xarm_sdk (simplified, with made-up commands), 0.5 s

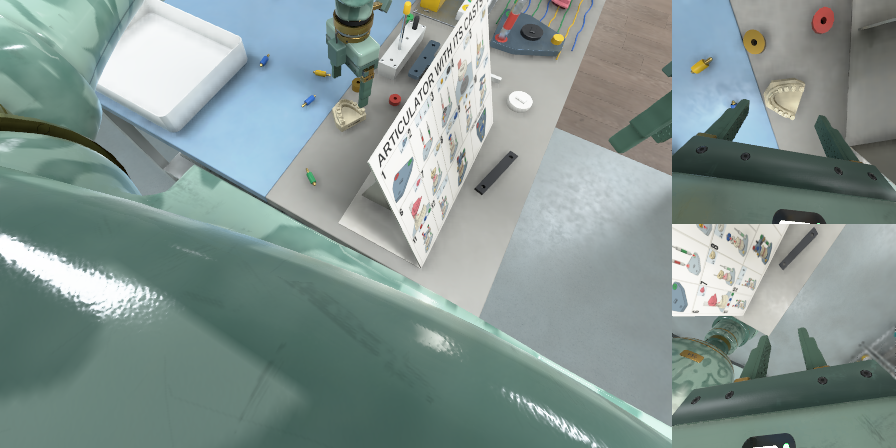R 420 -159 320, -1 0 -100, 72 -69 0, 40. L 536 257 94, 0 0 -100, -45 -89 0, 92. Base. Head 30 69. Camera 80 28 572, 31 18 -93, 50 -87 0
right.set_servo_cartesian([420.4, -159.3, 319.9, -179.7, 0.3, 46.0])
right.set_gripper_position(306)
left.set_servo_cartesian([536.2, 257.0, 94.4, 179.9, 0.1, -26.5])
left.set_gripper_position(714)
base.move(0.0, 0.0, 0.0)
head.move(30.0, 68.8)

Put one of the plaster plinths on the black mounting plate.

right.set_servo_cartesian([420.3, -159.3, 319.8, -179.7, 0.3, 46.0])
left.set_servo_cartesian([536.0, 257.1, 76.4, 179.9, 0.1, -27.1])
base.move(0.0, 0.1, 0.0)
